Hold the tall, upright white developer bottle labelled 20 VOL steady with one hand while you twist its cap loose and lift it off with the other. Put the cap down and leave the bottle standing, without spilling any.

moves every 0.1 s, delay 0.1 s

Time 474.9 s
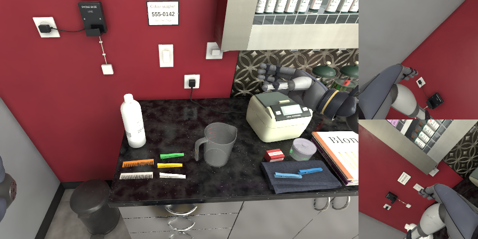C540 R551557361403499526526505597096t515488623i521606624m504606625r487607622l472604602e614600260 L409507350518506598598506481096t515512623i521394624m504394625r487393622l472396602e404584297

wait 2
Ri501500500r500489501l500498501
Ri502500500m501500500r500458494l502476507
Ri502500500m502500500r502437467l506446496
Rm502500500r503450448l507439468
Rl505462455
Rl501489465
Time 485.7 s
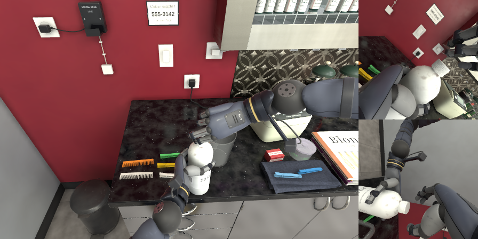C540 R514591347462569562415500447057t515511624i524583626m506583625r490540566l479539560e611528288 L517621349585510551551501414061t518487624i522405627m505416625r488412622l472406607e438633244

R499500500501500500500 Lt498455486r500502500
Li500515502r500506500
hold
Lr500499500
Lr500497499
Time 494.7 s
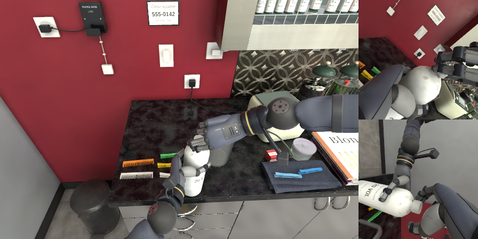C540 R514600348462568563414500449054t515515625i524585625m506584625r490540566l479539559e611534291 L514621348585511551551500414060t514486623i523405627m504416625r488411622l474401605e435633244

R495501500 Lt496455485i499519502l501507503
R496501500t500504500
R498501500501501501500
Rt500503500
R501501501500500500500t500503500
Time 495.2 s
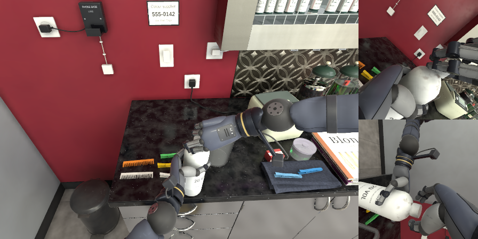C540 R511600347462567564414500449049t515521625i524585625m507584625r490540566l479539559e610533292 L514621348585511551551500414060t514486623i523405627m504416625r488411622l474402605e436633244

Rt500503500
R501500502t500503500
Rt500503500
Rt500503500
Rt499503500
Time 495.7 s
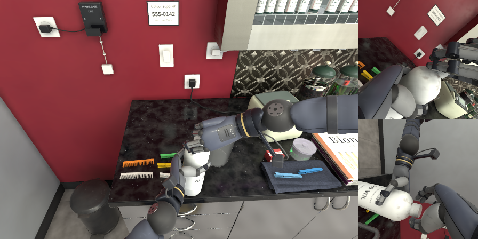C540 R512600347462567564414500449045t516524625i524585625m507584625r490540566l479539559e610533292 L514621348585511551551500414060t514486623i523405627m504416625r488411622l474402605e436633244

Rt499504500
hold
Rt500499500
R501501501500497500500t501511497i500494500m499494499r500500499l500500499
R502501502500483500500t503527490i499485499m499485497r500500497l500500497
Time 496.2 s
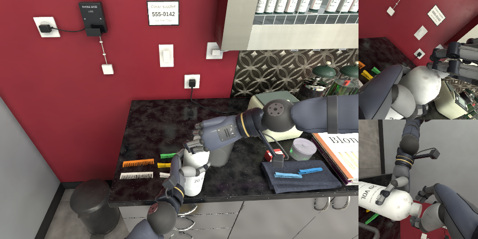C540 R512600347461567563415501448040t515528624i524584626m507583625r490540566l479539559e610534292 L514621348585510551552500414060t514486623i523405627m504416625r488411622l474402605e436633244

R504501504499468500500t505541479i498477496m499478494l501500497e494525512
R504501505499459500500t505540477i498480496m500482495r500500497e479518523
R502501506499454500500t505539477i499477494m500480493r500500497l501501498e464513532
R501501505499452500500t502536480i499475494l501501498e452511536
R500501503499455500500t499533482i499472493m500479492r500500497l500500498
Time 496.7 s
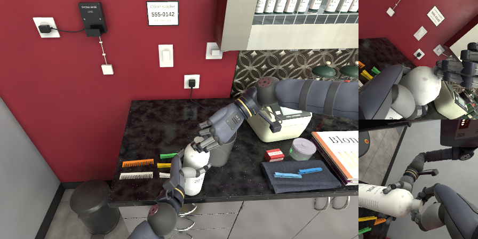C540 R512600349431567528463501407021t522541620i522580626m505575625r490540561l479540555e602543300 L514621348585510552552501415060t512486623i524406627m505417625r488411622l474401605e436633243

R500502501499463500500t496531483i499471492m500478490r500500497l500500498 Li499516502m500511498l500506503
R500502499499479500500t493529484m501477489l500500498
R501503497499491500500
Rt492529485r499501498l500501498
hold
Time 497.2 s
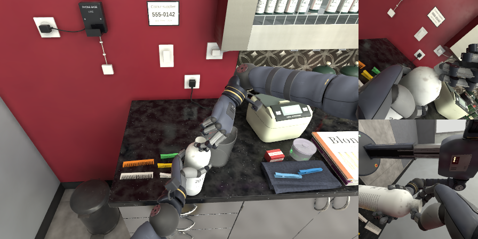C540 R512600349426567499503502400021t522541621i523579626m504575626r490540558l479540552e584546311 L515621348584510553553502415061t512487623i524405627m505417625r488411622l474401605e437633242

Rt497521491i499482497m501485494r500500499
Rt506509496i499500501m499497500r501499501l500499501
Rt509505497i499506501m499503501
R501501500t508504497i499507501m499504501r500500501
Rt505502498i499507500m499504500 Lt500454485i498518502l500507503
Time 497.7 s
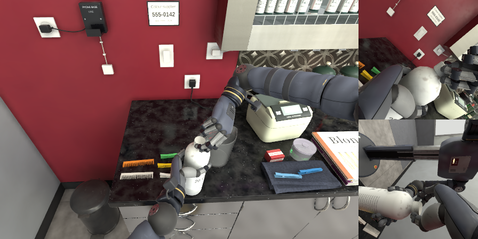C540 R512600348426567497505501400027t519535623i523579626m504576626r491540558l478540552e584546311 L515621348585510551552501414061t512487623i524405627m505417625r488411622l474401605e437633243

Rt503497499i500507500m500505500r500500501l501500501
Rt499480502i500509500m501508500r500500503l501499502
Rt496474502i501505500m502504499r500500504l500499505
Rt494479501i501500499r500499503
Rt496492500i501495499m502499499r499500502l500500503
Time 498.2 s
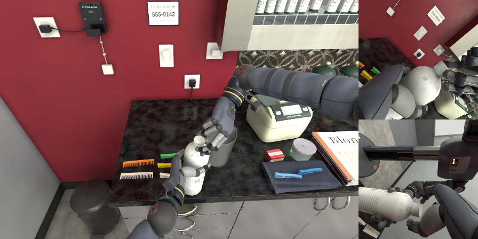C540 R512601348426567497505500400060t518511624i523589626m505583625r491540562l478539557e584547311 L514621348585510551551501414061t512487623i524405627m505417625r488411622l474402605e436633243

Ri500494500r499500502l501500502
Rt499501501r500500502
R500500501r500500502l500500502
hold
Rr500501501 Lt501454485r500499500l500507503
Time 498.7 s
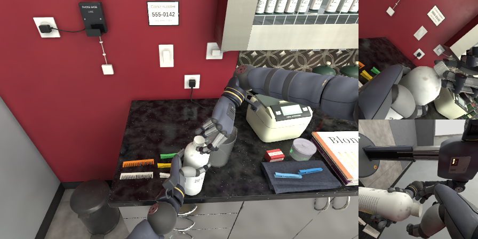C540 R512600348426567497505500400057t516510625i524583626m506583625r490539565l479539559e584547311 L514621349585510551551501414061t512487623i524405627m505417625r488411622l474402605e436633243

Rr500501501
R501500500500504500500
R501500498499516500500 Lr500503500
R501500496499529500500
R501499494499537501500 Li498519502r500501500l501507503
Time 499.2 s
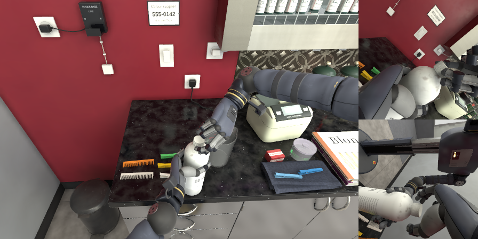C540 R512601348427568513482500402057t516510625i524583626m506583625r490540566l478539560e594545306 L514621348585510551551501414061t513486623i524404627m505417625r488412622l474402606e436633243

R501498493499540501500e546489467 Lr500497500
R499499494500540501500e537486469
R497499495500537500500 Li498518502r500502500l500507503
R497499496500533500500 Lr500506500
R498499497500526501500
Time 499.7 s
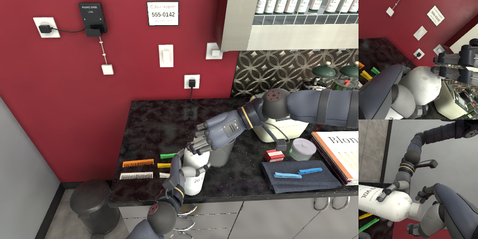C540 R512600347450567554426499432057t516510625i523583626m506583625r490540566l478539560e609540294 L514621349585510551551501414061t513486623i523405627m505417625r488411622l474402606e436633243

R500500498500514501500 Lr499497500
hold
hold
R500501502500500500500t499501500i500499500m500499500 Lr500506500
R499502502t499504500i500495500m500495500
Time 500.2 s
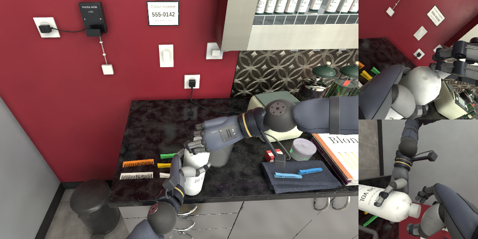C540 R512600346460567563415499447057t515511625i523583626m506583625r490540566l478539560e611535291 L514621349585510551551501414061t513486623i523405627m505417625r487410622l474402606e436633243

R499502501501501499500 Lr500504500
Rt500504500i500495500m500495500 Lr500496500
R500501500500501500500t500504500i500495500m500495500
R500501501t500504500i500495500m500495500 Lr500499500
R500501501t500504500i500494500m500495500 Lr500506500
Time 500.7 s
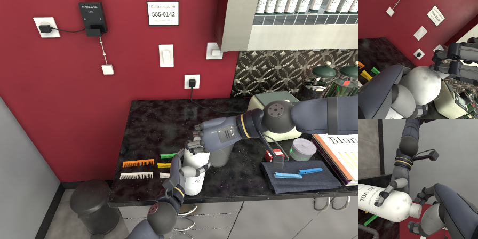C540 R511600346461567564414500448043t515517625i523575626m506574625r490540566l478539560e610534291 L514621349585510551551501414061t513486623i523405627m505417625r488409622l474402606e436633243

Rt500505500i500494500m500495500
Rt500505500i500494500m500495500 Lr500502500
Rt500505500i500494500m500495500 Lr500496500
Rt500505499i500499499m500495500
Rt500506499i500500499m500495500 Lt501454485r500501500
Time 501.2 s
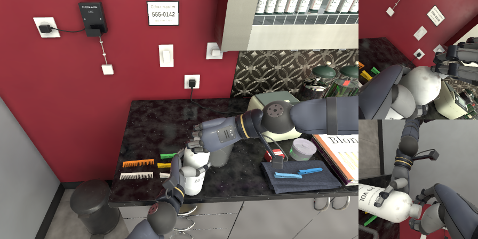C540 R511600346461567564414500448029t515524625i524568626m506567625r490540566l478539560e610534291 L514621349585510551551501414061t513486623i523405627m505417625r488409622l474402606e436633243

Rt500505500m500495500 Lr500506500
Rt501508498i499494499m500496498l500500499
Rt503526491i498484496m499488494r500500498l501500498 Lr500499500
Rt505541480i497477492m499480489r500500497l501500497 Lr500496500
Rt506545477i497475491m499478489r500500497 Lr500498500
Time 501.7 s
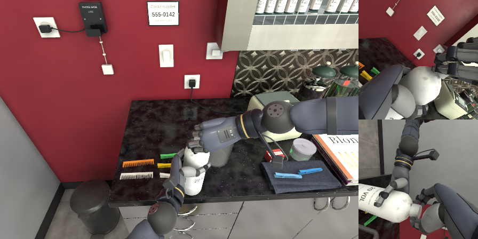C540 R511601346461567564414500448024t515527624i523567625m506565625r490540565l479539559e610534291 L514621349585510551551501414061t513486623i523405627m505417625r488411622l474402606e436633243

R501500501500497500500i497474490m499477489r500500497l501500497 Lr500505500
R502501502500483499500r500500497
R504501504500468499500r500500497l501501498 Lm499511498r500503500
R506502506500459500500t505545476r500500497l500500498e480519522 Lr500496499l501507503
R505502507500454500500e465513531
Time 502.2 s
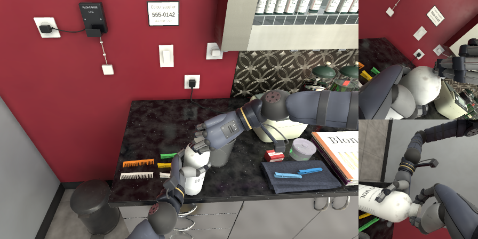C540 R511600347440567543442500419023t516528624i524566625m510565625r490540560l479539554e606542297 L514621349585510551551502414061t513486623i523405627m504417625r488411622l474402606e436633244

R503502507500454500500m495477488r500501497l500500498e452512537 Lr500499500
R501502507500457500500e446509534 Lr500505500l500507503
R500501506500465500500
R501500503500481499500t507543477i497473490m506481490r499501499l500501499 Lr499501500
Lr499497500
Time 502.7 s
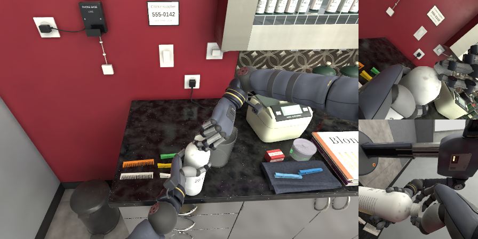C540 R511601347425567497504500400020t515529623i524568625m499562624r491541557l479539552e586546310 L515621349585510551552501414061t513486623i523404627m504417625r488412621l474402606e437633243

R503500500500500500500
Rt506543477i492473489r500501499l500501499 Li499518502r500499500
R501502502t503530488i494482494m504486493 Lr500504500
Rt501507498i501495499m501497499r500500501l500500501
Rt501499500i505500500m500500499r500499501l500499501 Lr500501500
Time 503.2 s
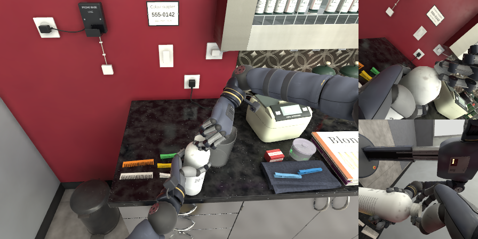C540 R511600347426567496506500400022t515529624i526568626m501563625r490542556l478541551e583546311 L514621349585510551551501414061t513486623i523405627m504417625r488411621l474402606e436633243

Rt500498500i502502500m499501499 Lm500511498r500497500
Rt500497500i501503500m499502499
Rt500495500i501504500m500504500 Lr500501500
Rt500488500i499511499m502514500r500500503l500500503 Lr500506500
Ri497507500m505516500r500499504l501499503
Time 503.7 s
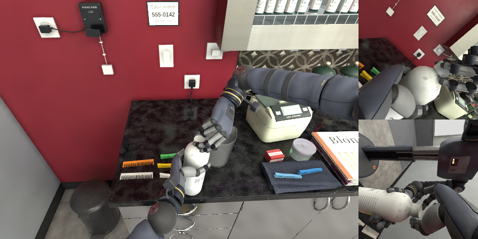C540 R512601347426567496505500400036t515521624i528575625m500570625r490541558l478540553e583546311 L514621349585510551551501414061t513486623i523405627m504417625r488411621l474402606e436633243

Rt500494500i496504500m504509500 Lr500498500
Rm504501500r500499505l501498503
Rt500500501
Rr500501503l500500502 Lr500503500
Rr500500502l500500501
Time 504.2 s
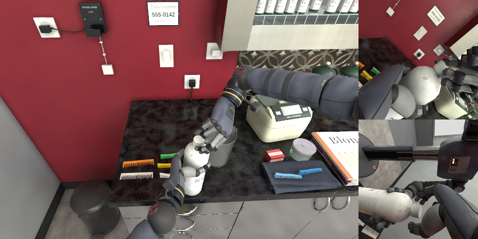C540 R511601347426567496505500400048t515515624i524579625m505579625r490540564l479538557e583546311 L514622349585510551551501414061t513486623i523405627m504417625r488410621l474402606e436633243

Rm501500500r500500502l500501501
R500500500500502495500l501500501 Lr500498500
R499498499500507482500
R496496498499513468500l500501501
R493495499497517459500l500501501 Li498517502r500503500
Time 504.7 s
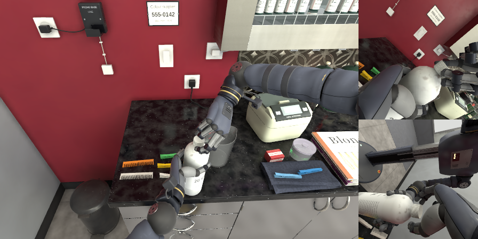C540 R511601347439579501498499400048t515515625i524579625m506578625r490540566l479538559e582543311 L514621349585510551551501414061t513486623i523405627m504417625r488410622l474402606e436633243

R493496500494522458500 Lr500505500
R495498501492532466500 Lr500502500
R497500501491542477500e495489498 Lr499497500
R501500501493548488500
R503501501496550495500e534493488 Li499518502r499500500
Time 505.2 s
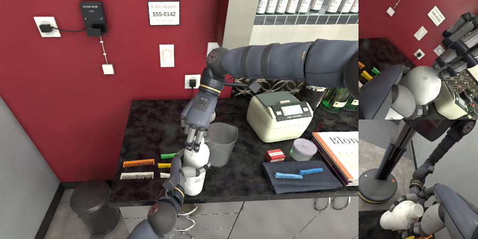C540 R511600347498600502442500419048t515515625i524579625m506578625r490540566l479539559e571529312 L514621348585510551551501414061t514486623i523404627m504416625r488410622l473403606e437633243

R502500500499551499500 Lr500506500
R501500500500549501500e540491481
R500500500500546501500 Lr500498500
R500500500500542501500e522486483
R501500500500538501500e514484485
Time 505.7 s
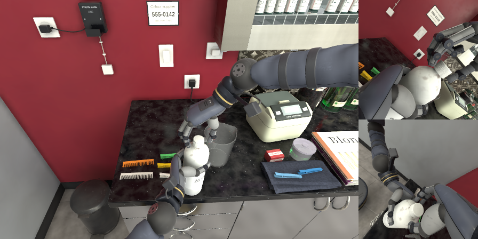C540 R511600347501600500400501503048t515515625i524579625m506578625r490540566l479539559e590521302 L514621349585510551551501414060t513486623i523405627m504416625r487410622l474402606e436633243

R501500500500534501500 Li499517502r500504500
R500500501500529500500 Lr500506500
R499500501500523500500 Lr500502500
R499500501500513500500 Lr500497500l501507503
hold
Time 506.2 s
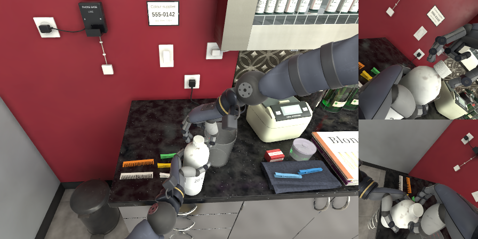C540 R511600347501600500412501547048t515515625i524579625m506578625r490540566l479539559e585508297 L514621349585510551551501414060t514486623i523405627m504416625r487411622l474403606e436633243

Lr500499500
Lr500505500
hold
R500500500 Lr500501500
Lt500455485r500497500
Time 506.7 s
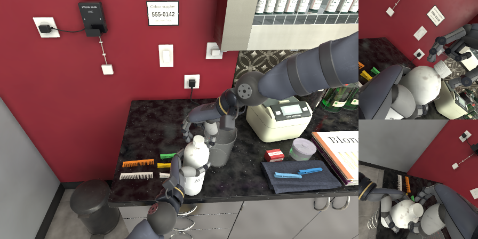C540 R511600347501600500412501548048t515515625i524579625m506578625r490540566l479539559e583506297 L514621349585510551551501414060t514486623i523405627m504416625r488412622l474402606e436633243

hold
R501500500 Lr500501500
Lr500506500
hold
Rt500502500i500498500m500499500 Lr500498500
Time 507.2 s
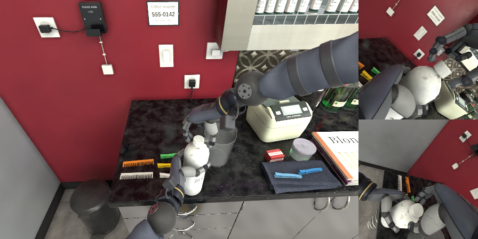C540 R511600347501600500412501548048t515515625i524579625m506578625r490540566l479539559e583506297 L514621349585510551551501414060t513486623i523405627m504416625r488412622l474402606e436633243

R501500501501500503500t500505500i500495500m500495500
R501499502501499506500t500505500i500495500
Rt500505500i500495500m500496501 Lr500503500
R502500501500500502500t500505500i500495500m500496501 Lr500505500
Rt500505500i500495500m500495500 Lr500503500
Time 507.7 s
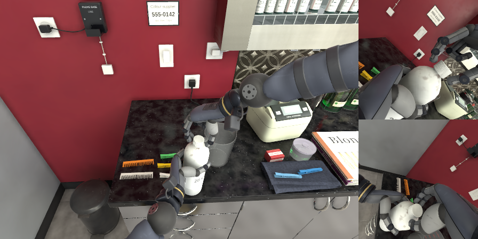C540 R511600347495600501412495548037t515521625i524573625m506573626r490540566l479539559e587509297 L514621349585510551552501414060t513486623i523405627m504416625r488411622l474402606e436633243

Rt500505500i500495500m500494500 Lr499497500
Rt500505500i500495500m500494500
Rt500506500i500494500m500494500 Lr500499500
Rt500501500i499499500m500494500 Lr500506500
Rt500505499i499497499m500498499
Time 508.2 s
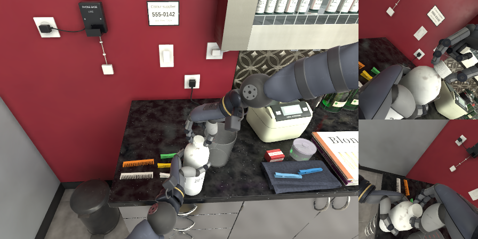C540 R511600347495600501412495548026t515525625i524567626m506565626r490540566l479539559e587509297 L514621349585510551551501414060t513486623i523405627m504416625r488411622l474402606e436633243

R500501500501485500500t501512497i499494498m500496498r500501498l500500499 Lr500501500
R500501500502465500500t502518495i499491498m500494497r500500497l500500497 Lr500496500
R503500502502453500500t501515496i499493499r500500497l501500497
R503500503502448500500i499493498r500500497e493544521 Lr500502500
R500500501503445500500t501515496i499491498m499493497r500500497l501501498 Lr500507500
